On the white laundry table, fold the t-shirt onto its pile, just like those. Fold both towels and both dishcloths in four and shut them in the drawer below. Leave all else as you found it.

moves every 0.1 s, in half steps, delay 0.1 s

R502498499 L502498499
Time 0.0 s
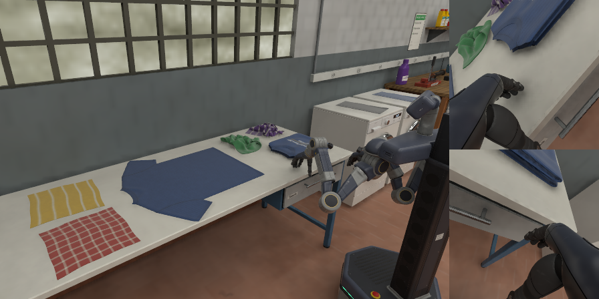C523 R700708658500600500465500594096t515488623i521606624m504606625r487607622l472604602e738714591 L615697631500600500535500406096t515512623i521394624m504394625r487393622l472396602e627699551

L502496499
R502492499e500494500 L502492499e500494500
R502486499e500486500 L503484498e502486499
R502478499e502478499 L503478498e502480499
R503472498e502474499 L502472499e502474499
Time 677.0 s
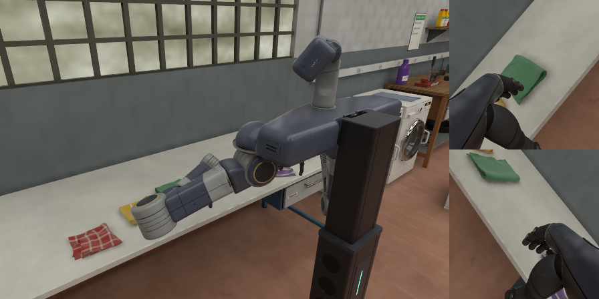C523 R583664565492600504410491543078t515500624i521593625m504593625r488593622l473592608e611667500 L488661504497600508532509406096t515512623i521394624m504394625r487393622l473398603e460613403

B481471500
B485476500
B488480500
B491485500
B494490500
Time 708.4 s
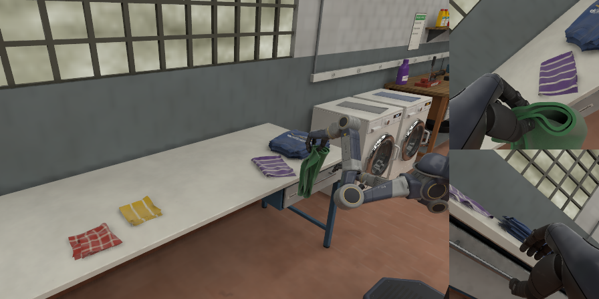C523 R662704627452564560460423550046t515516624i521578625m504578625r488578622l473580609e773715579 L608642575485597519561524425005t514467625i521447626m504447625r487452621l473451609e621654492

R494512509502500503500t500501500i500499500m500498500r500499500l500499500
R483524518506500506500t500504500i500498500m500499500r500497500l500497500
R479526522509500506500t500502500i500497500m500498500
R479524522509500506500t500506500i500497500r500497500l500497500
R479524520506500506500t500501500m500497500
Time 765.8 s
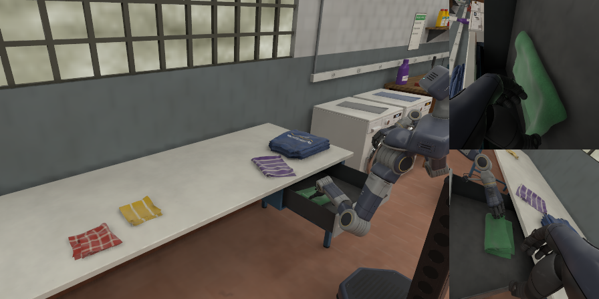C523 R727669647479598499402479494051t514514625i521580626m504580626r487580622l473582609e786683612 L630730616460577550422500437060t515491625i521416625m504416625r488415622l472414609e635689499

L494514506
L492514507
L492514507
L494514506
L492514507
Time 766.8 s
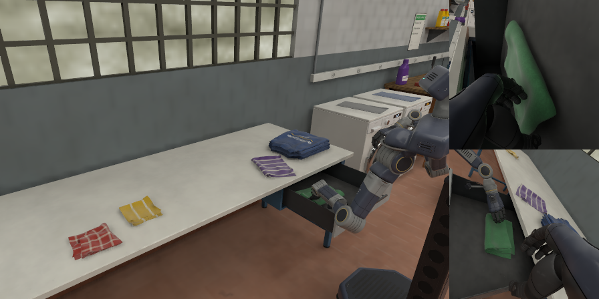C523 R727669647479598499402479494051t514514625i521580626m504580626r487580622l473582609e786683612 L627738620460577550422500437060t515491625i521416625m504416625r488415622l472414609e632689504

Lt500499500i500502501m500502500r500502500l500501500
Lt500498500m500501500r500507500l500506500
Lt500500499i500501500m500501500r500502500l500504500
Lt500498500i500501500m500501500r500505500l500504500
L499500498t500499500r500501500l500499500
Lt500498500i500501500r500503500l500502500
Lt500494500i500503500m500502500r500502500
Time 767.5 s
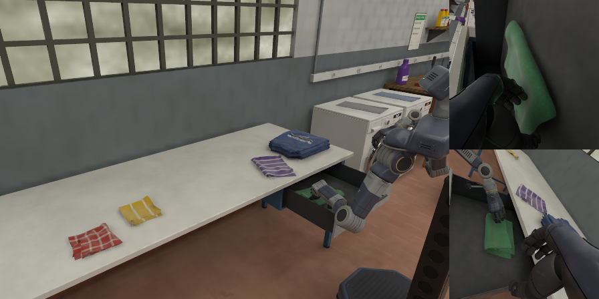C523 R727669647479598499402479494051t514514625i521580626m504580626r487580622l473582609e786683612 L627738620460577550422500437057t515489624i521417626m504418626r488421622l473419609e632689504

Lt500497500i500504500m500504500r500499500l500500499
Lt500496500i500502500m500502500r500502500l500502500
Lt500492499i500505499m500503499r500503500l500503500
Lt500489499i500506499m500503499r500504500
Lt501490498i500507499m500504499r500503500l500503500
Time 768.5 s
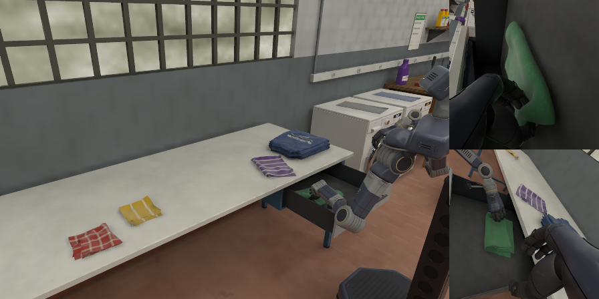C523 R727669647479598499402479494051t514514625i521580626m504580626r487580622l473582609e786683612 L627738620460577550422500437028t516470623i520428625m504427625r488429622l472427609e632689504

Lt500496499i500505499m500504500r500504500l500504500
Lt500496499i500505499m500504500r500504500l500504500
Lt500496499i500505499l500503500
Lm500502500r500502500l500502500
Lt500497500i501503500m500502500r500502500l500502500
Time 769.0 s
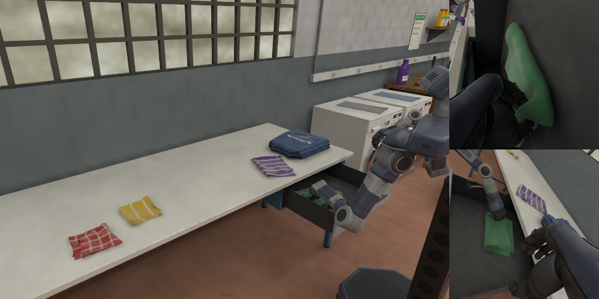C523 R727669647479598499402479494051t514514625i521580626m504580626r487580622l473582609e786683612 L627738620460577550422500437016t516465622i520434624m504433625r488435622l472433609e632689504

Li501503500m500502500r500502500l500502500
Lt500497500i500504500m500502500r500502500l500502500
Lt500497499i500504499m500503499r500502500l500503500
Lt500497499i500504499r500502500
Lt500497499i500504499r500502500
Lm500502500
hold
Ll500501500
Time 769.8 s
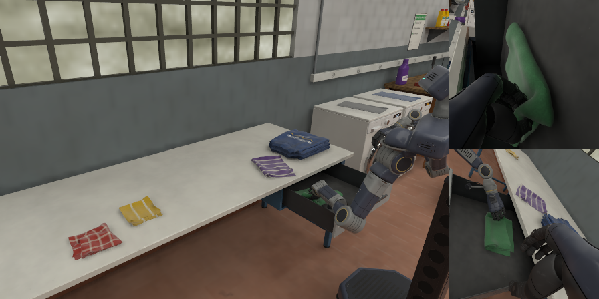C523 R727669647479598499402479494051t514514625i521580626m504580626r487580622l473582609e786683612 L627738620460577550422500437010t516462622i521438624m504438624r488440622l472438609e632689504

Lt500496499i500503499r500501500
hold
hold
Li500503499
Lm500502499l500501500
hold
Lm500502500
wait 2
L500494500i500504499r500501500
L499490503
L498488504
L499486503i500503500m500502499
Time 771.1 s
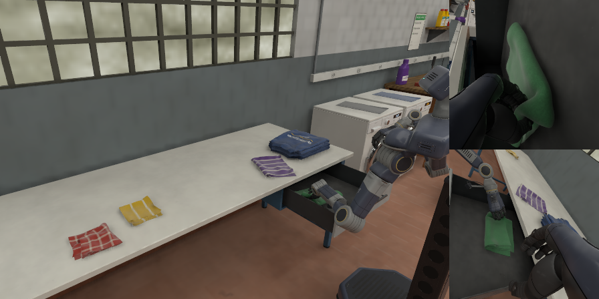C523 R727669647479598499402479494051t514514625i521580626m504580626r487580622l473582609e786683612 L627737621460577550422500437008t516462622i521439624m504438625r488442622l472440609e632689505

L498486501
L497488502t500496499
L498488504t501495499i500503499l500501500
L499488503r500501500
L499494505501500502500i500504499m500503500
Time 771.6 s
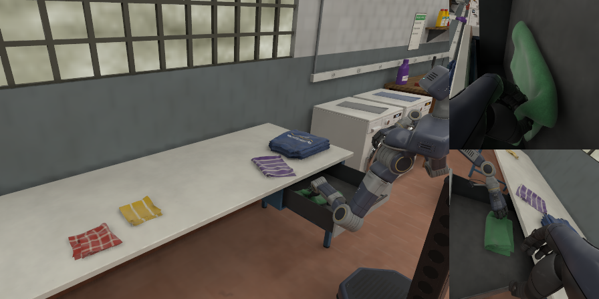C523 R727669647479598499402479494051t514514625i521580626m504580626r487580622l473582609e786683612 L626734622460577550422500437008t516462622i521439625m504439625r488442622l472440609e630688506

L495500508
L495502508503500501500m500503499
L496500509504500502500t500494499m500503499r500501500l500501500
L498500508i499504499
L496502509503500501500t500494498m500503499r500501500
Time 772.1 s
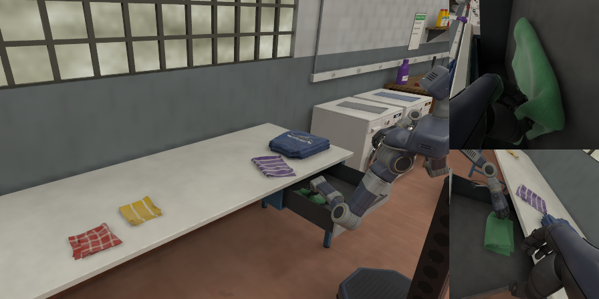C523 R727669647479598499402479494051t514514625i521580626m504580626r487580622l473582609e786683612 L625733624459575551422500437007t516462623i521439625m504439625r488443622l472441609e629688507

L496502509503500501500t500493498i500505499m500504499r500501500l501501500
L495502508502500503500
L495500508r500501500
L496500509503500501500i499506498m500504498r500502500l500501500
L496502509503500501500m500505498
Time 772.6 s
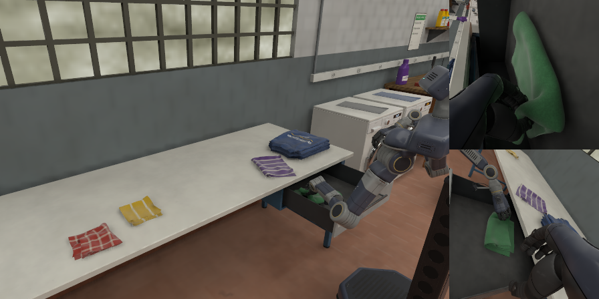C523 R727669647479598499402479494051t514514625i521580626m504580626r487580622l473582609e786683612 L624734627458574552422500437007t516461623i521439625m504439626r488444622l473442609e628687510

L495502508504500502500
L497500507
L497500507
L498500504501500502500
hold
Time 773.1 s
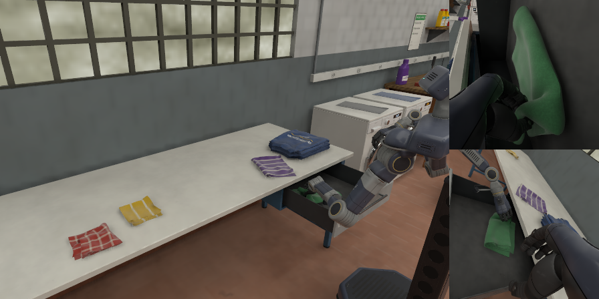C523 R727669647479598499402479494051t514514625i521580626m504580626r487580622l473582609e786683612 L622735630457572554422500437007t515461623i520440625m504440626r488445622l473443609e628687512

L502500499
hold
L501498497
L504498491501498497500
L507500481499498494500
L510500478497498495500
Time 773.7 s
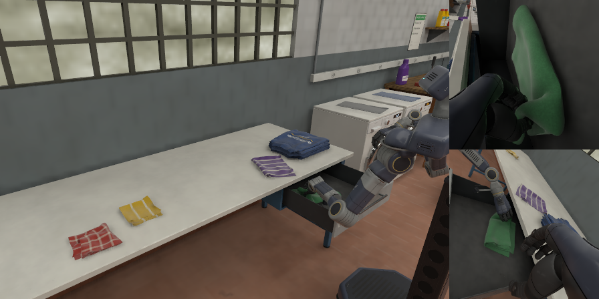C523 R727669647479598499402479494051t514514625i521580626m504580626r487580622l473582609e786683612 L623735630457572554422500437007t515461623i520440625m504440626r488445622l473443609e628687511

L510500478497496495500
L508500479497496495500
L507500477497498495500
L510500478499498494500
L508500479499496494500
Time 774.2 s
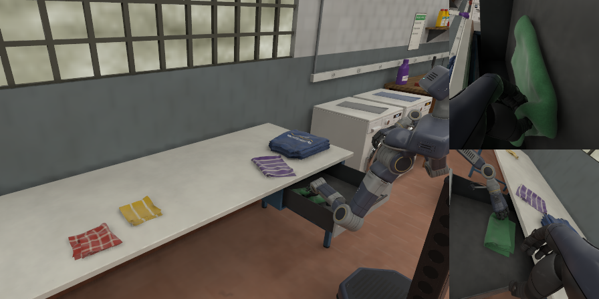C523 R727669647479598499402479494051t514514625i521580626m504580626r487580622l473582609e786683612 L625735624459576551424502435007t515461623i520440625m504440626r488445622l473443609e632689506

L508500479497496495500
L508500479497498495500
L508500479497498495500
L508500479497496495500
L508500479497496495500
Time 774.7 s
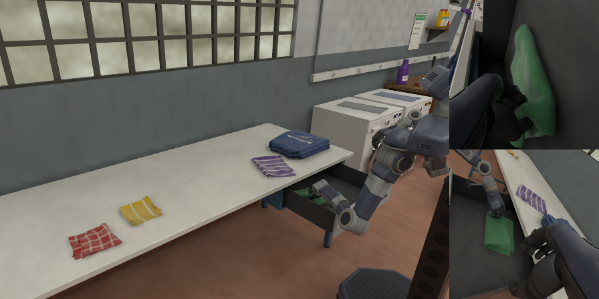C523 R727669647479598499402479494051t514514625i521580626m504580626r487580622l473582609e786683612 L627735618462579548426505433007t515461623i520440625m504440626r488445622l473443609e636691502

L508500479
L506500487499498498500
hold
Lt501492497
hold
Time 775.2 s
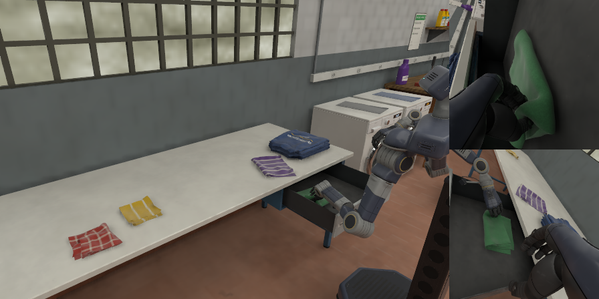C523 R727669647479598499402479494051t514514625i521580626m504580626r487580622l473582609e786683612 L629736614463581546428506431007t515461623i520440625m504440625r488445622l473443609e639691499

L501498497499500498500
L501492495497500495500
L504486491493500492500
L506482491491500494500
L506482491491500494500
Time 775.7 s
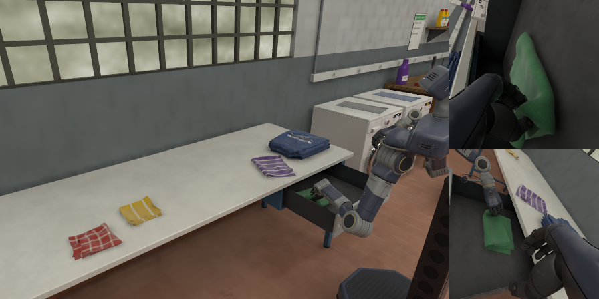C523 R727669647479598499402479494051t514514625i521580626m504580626r487580622l473582609e786683612 L630734613466584542428506431007t515462623i520440625m504440625r488445622l473443609e638691499

L506484491490500492500
L506484491490500492500
L506482491490500492500
L506482491490500492500
L506484491490500492500
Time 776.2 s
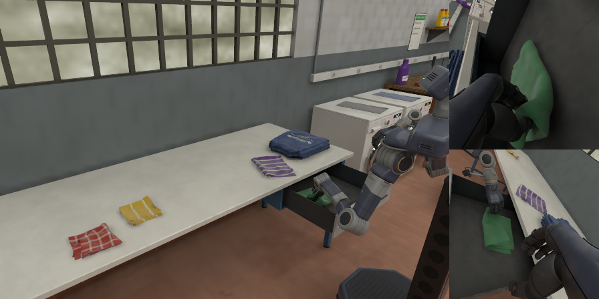C523 R727669647479598499402479494051t514514625i521580626m504580626r487580622l473582609e786683612 L632730611472590534429505430007t515462623i520440625m504440625r488445622l473443609e634689501

L505484492490502492500
L503482493490502487500
L502478496492502484500
L503478498494504483500
L503478498492504484500
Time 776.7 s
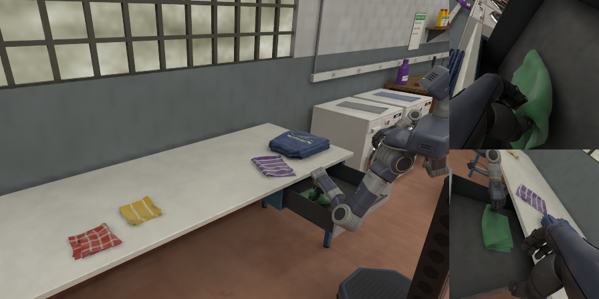C523 R727669647479598499402479494051t514514625i521580626m504580626r487580622l473582609e786683612 L633725609484595527428507431007t515462623i520440625m504440625r488445622l473443609e629687504

L503478498492502484500
L503480498494502483500
L503480498494504483500t501492498
L503478498492504484500
L503478498492502484500
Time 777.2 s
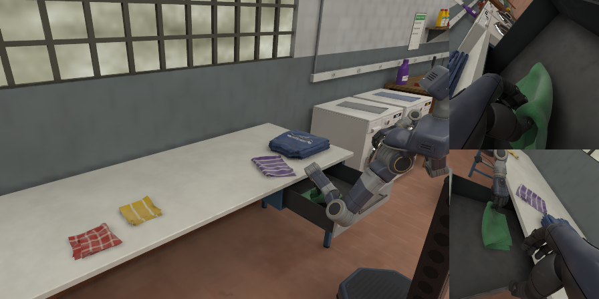C523 R727669647479598499402479494051t514514625i521580626m504580626r487580622l473582609e786683612 L635719609500598520428514433007t515461623i520440625m504440625r488445622l473443609e623684508

L503480498494502483500l500501500
L503480498494504483500
L503480498492504484500
L502488499
hold
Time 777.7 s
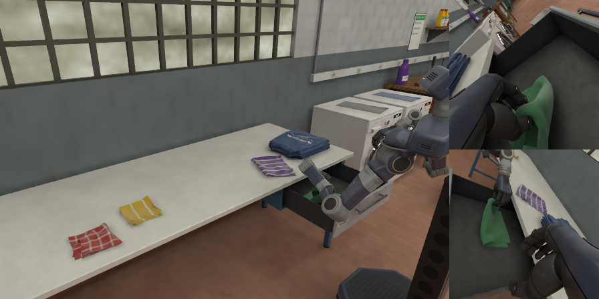C523 R727669647479598499402479494051t514514625i521580626m504580626r487580622l473582609e786683612 L636714609516598513428521433006t515461623i520439625m504440625r488445622l473444609e619681512

L501498497
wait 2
L496504500501498502500
L492508502503496505500
L490508503502496508500
L488508503502496508500
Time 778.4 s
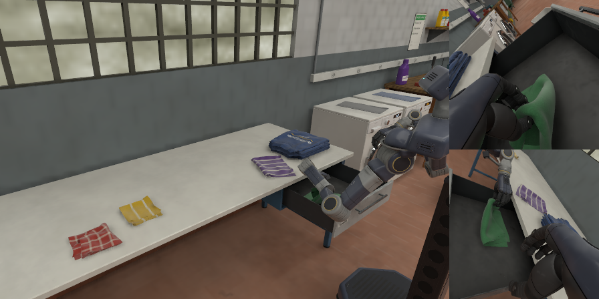C523 R727669647479598499402479494051t514514625i521580626m504580626r487580622l473582609e786683612 L635715609514598514429520432006t515461623i520439625m504440625r488445622l473444609e620681512

L488508503502496508500
L488510503502496508500
L490508503504496507500
L489508505505496509500
L489508505503496510500
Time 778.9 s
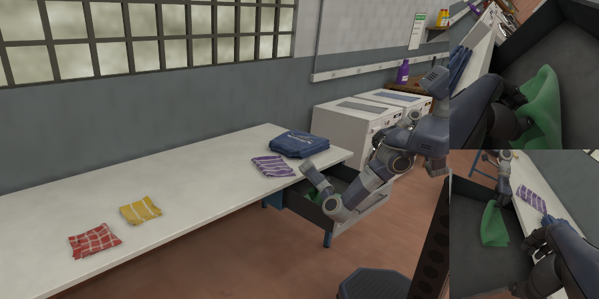C523 R727669647479598499402479494051t514514625i521580626m504580626r487580622l473582609e786683612 L631718611506598517430516430007t515461623i520439625m504440625r488445622l473444609e620681511

L489510502502496508500
L490508503504496507500
L490508503502496508500e498498497
L490510503503496510500
L488510503503496510500
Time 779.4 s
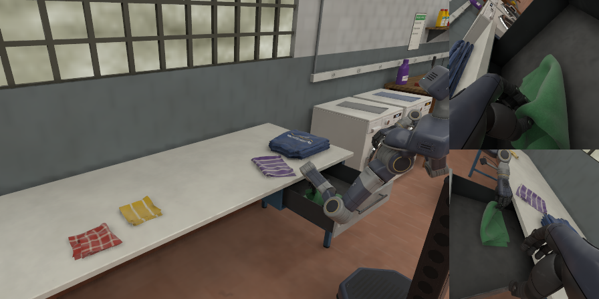C523 R727669647479598499402479494051t514514625i521580626m504580626r487580622l473582609e786683612 L628720612498598520432513428007t515461623i520440625m504440625r488445622l473444609e621682510

L490510503505498509500i500506498
L490512503503498510500
L490512503503498510500
L490510503503498510500
L489510505506498510500
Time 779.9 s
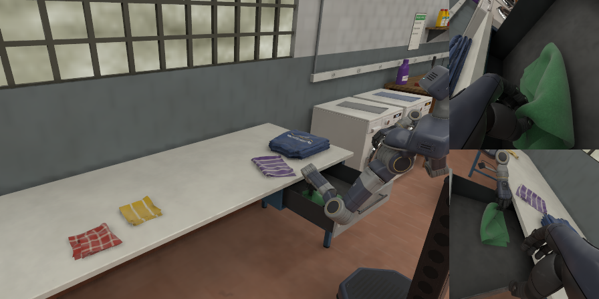C523 R727669647479598499402479494051t514514625i521580626m504580626r487580622l473582609e786683612 L625724614489597523432509427007t515462624i521440625m504440625r488445622l473444609e622683510

L490512503506498510500
L490512503503496510500
L490510503502498508500
L494506501503498505500
hold
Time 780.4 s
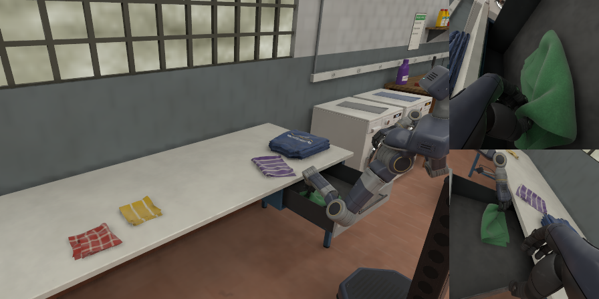C523 R727669647479598499402479494051t514514625i521580626m504580626r487580622l473582609e786683612 L621727615479594526433506426007t515462624i521440625m504440625r488445622l473444609e624684509

hold
hold
L495504499504500502500
L490508499509498506500
L487512498509498506500
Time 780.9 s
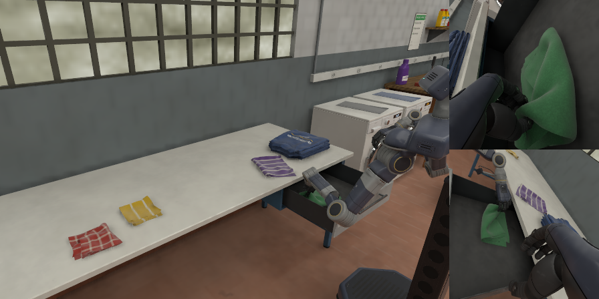C523 R727669647479598499402479494051t514514625i521580626m504580626r487580622l473582609e786683612 L621728616478593528434507425007t515462624i521440625m504440625r488445622l473444609e625685508

L489510497509498506500
L487510498509498506500
L488510500511498507500
L487512498511498507500
L489512497509498506500
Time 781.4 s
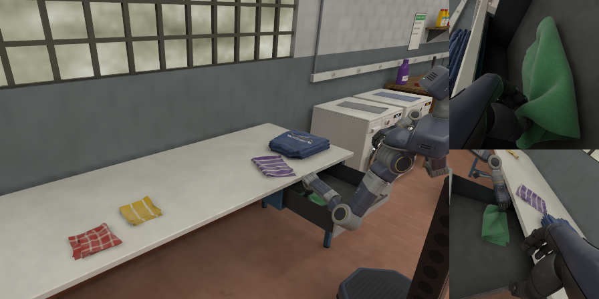C523 R727669647479598499402479494051t514514625i521580626m504580626r487580622l473582609e786683612 L617731616471589536435509425007t515462624i521440625m504440625r488445622l473444609e630688505

L490510499508498505500
L490510499508496505500
L490510499508496505500
L490510499508498502500
L490510499508498502500
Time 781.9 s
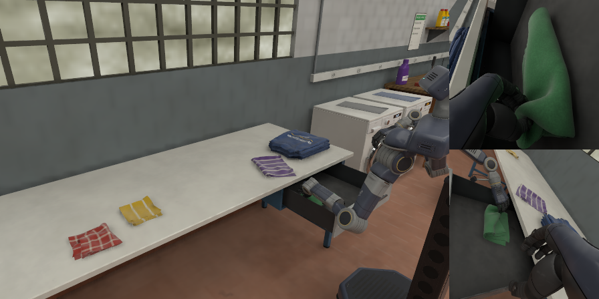C523 R727669647479598499402479494051t514514625i521580626m504580626r487580622l473582609e786683612 L614734616466584542436512424007t515462624i521440625m504440626r488445622l473444609e635690504

L490510499508496505500
L490510499508496505500
L490510499507498503500e503500498
Le499498498
hold
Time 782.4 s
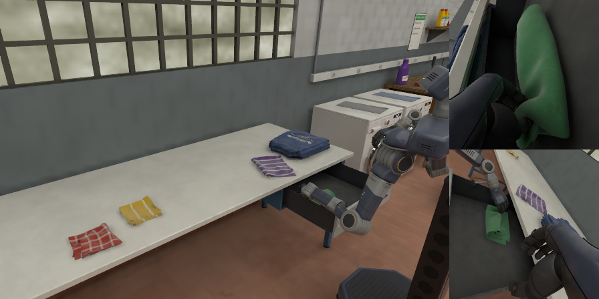C523 R727669647479598499402479494051t514514625i521580626m504580626r487580622l473582609e786683612 L611736617462580547438515423007t514462624i521440625m504440626r488445622l473444609e638691503

hold
hold
R499498498 L504502502t502488496i500508498m500505498
L509502506t503478490i500513495m501508496
L512500509t505470485i499518493m501511495
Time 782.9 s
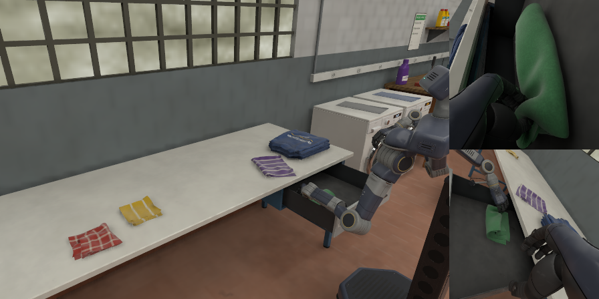C523 R727669647479598499402479494051t514514625i521580626m504580626r487580622l473582609e786683612 L611736617462580546438514423007t514461624i521440625m504440626r488445622l473444609e637691503

L515496510t505470484
L515496510
L512496509t504473487i500516494m500510496r500501500
L508496505t504479491i501513496m500509497
L504498500t503481492i501512496m500508497l500501500
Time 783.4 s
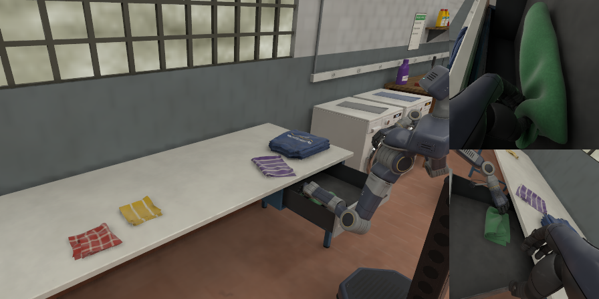C523 R727669647479598499402479494051t514514625i521580626m504580626r487580622l473582609e786683612 L614736620462580547438515423005t514460623i520441625m504440626r488445622l473444609e638692504

L504500500t502487495i500509497m500506497r500499499l500499500
Lt501498499i500502499m500501499r500495500l500494500
Lt501508501i500496500m500497499r500492499l499490500
L502498499r500493500l500493500
L503498501t500512501i500492501m500494500r500492500l500492500
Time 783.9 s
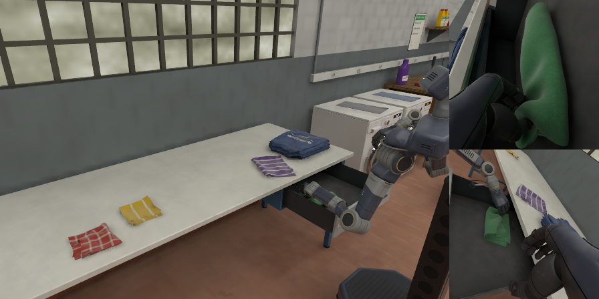C523 R727669647479598499402479494051t514514625i521580626m504580626r487580622l473582609e786683612 L615736620462580547438515423009t515464624i521440625m504439625r488441622l472439609e638692504

L503500501t500507500m500496500r500495500l501496500
L503500501t500507500i500490500m500494500r500493500l500494500
Lt500502500m500497500r500497500l500497500
Lt500505500i500490499m500494500r500494500l500494500
L502498499i500492499
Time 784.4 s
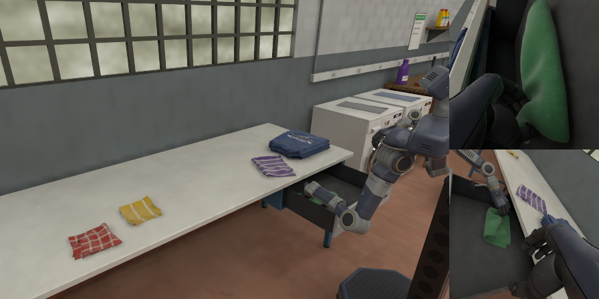C523 R727669647479598499402479494051t514514625i521580626m504580626r487580622l473582609e786683612 L616736621462580547438515423030t515475624i521430625m504431625r488431622l472430609e638692505

L509490495499500498500i500493500r500496500l500496500
L513482490496502498500t500502500m500498500r500498500l500498500
L514478489495502499500i500500501
L514478489493502497500t500501500i500504500r500499500l500499500
L513478487493502497500t500501500i500505500l500499500
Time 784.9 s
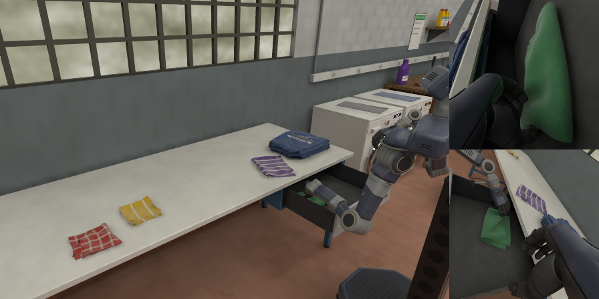C523 R727669647479598499402479494051t514514625i521580626m504580626r487580622l473582609e786683612 L618733619464582545437514424041t515479624i521421625m504426625r487426622l472424609e639692504

L513478487493502497500t500501500i500503500m500499500r500499500l500499500
L516478488495502496500t500501500l500499500
L513476487496502498500t500501500r500499500l500499500e490494495
L513476487495502499500t500501500l500499500
L516478488493502497500t500504500i500497500m500497500r500497500l500497500
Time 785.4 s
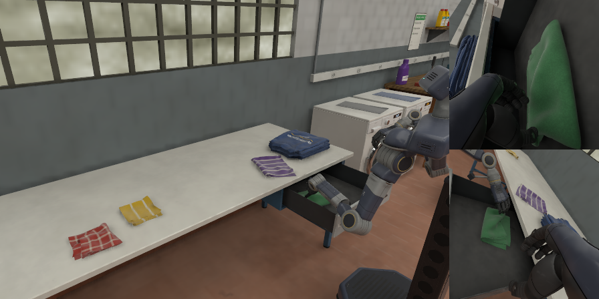C523 R727669647479598499402479494051t514514625i521580626m504580626r487580622l473582609e786683612 L622727616467585541436512424040t515481624i521425625m504425625r487425622l472423609e638691502

L523472491490502492500l500497500
L526464493488498488500t500504500i500496500m500496500r500496500l500496500
L528460492487498489500t500503500i500496500m500497500r500496500l500496500
L530460491486498488500t500504500i500496500m500496500r500496500l500496500
L529460494487498487500t500504500i500496500m500496500r500496500l500496500
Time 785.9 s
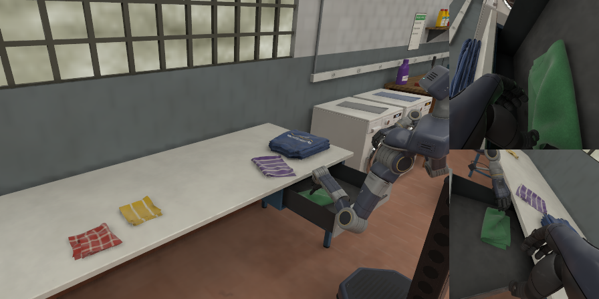C523 R727669647479598499402479494051t514514625i521580626m504580626r487580622l473582609e786683612 L628719613473591533437509423049t515485624i521421625m504421625r487420622l472418609e634690504

L529462494487498487500r500497500
L531462493486498488500t500504500i500496500m500496500r500496500l501498500
L531462493487496489500l500497500
L529460494488496488500t501505500i500495500m500495500r500495500l501498500
L526464493488498488500
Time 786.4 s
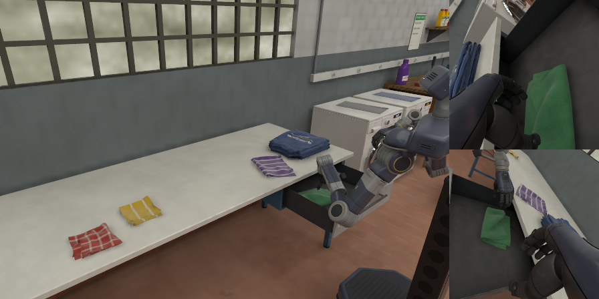C523 R727669647479598499402479494051t514514625i521580626m504580626r487580622l473582609e786683612 L637708611484597520440506420060t514491624i521415625m504415625r487415622l473413609e626686510

L517478494493500492500l500498499
L505492497t500501500
hold
Ll500499500
L502504499501498502500i500501500m500501500r500501500l500502501
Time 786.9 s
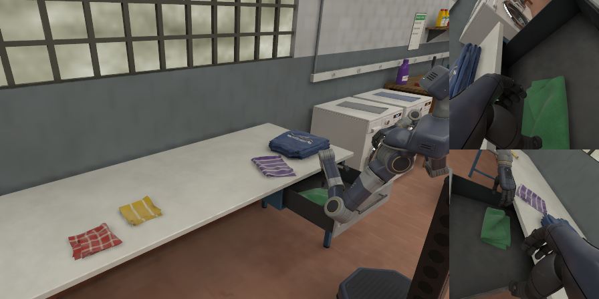C523 R727669647479598499402479494051t514514625i521580626m504580626r487580622l473582609e786683612 L641703610489598514441505420067t515494624i521412625m504412625r487411622l473410608e623684513

L508524505505492509500l500501501
L513544511509484515500t500498500
L516550514512480520500t500499500r500501500e553534484
L517550516514480522500t500499500i500501500r500501500l500501500
L517550516515480521500m500501500l500499500
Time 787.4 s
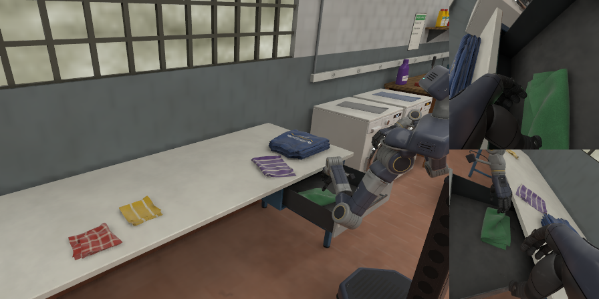C523 R727669647479598499402479494051t514514625i521580626m504580626r487580622l473582609e786683612 L643713613475595519451504413066t515493624i521413625m504413625r487412622l473411609e632689511

L516548514514482519500
L503536517507490512500l499496499
L491526520503496505500l499498499
L484522519
L481522519l500501500
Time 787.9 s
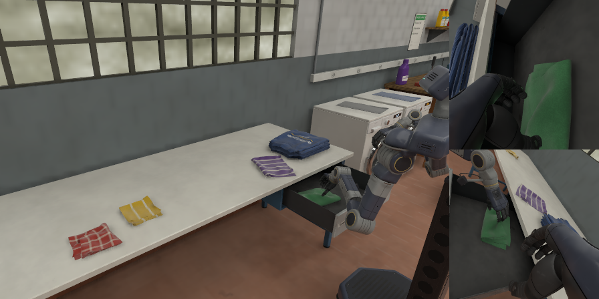C523 R727669647479598499402479494051t514514625i521580626m504580626r487580622l473582609e786683612 L643724619462590522460506409065t515493624i521413625m504413625r487413622l472410609e645695509

L483520518
L484520519
L484520519
L485520518
L488518512
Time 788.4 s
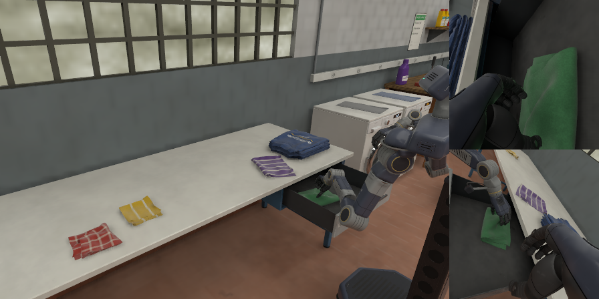C523 R727669647479598499402479494051t514514625i521580626m504580626r487580622l473582609e786683612 L639730625462590522460506409065t515493624i521413625m504414625r487413622l472411609e640694513

L493516504
L497514502
L497514502
L497514502
L497516502
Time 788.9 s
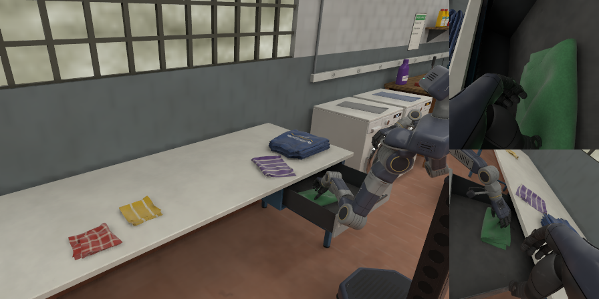C523 R727669647479598499402479494051t514514625i521580626m504580626r487580622l473582609e786683612 L637734627462590523460506409065t515493624i521413625m504414625r487413622l472411609e639693515

L498514504
L497514502
L497514502
L497514502t500499500
L497510499
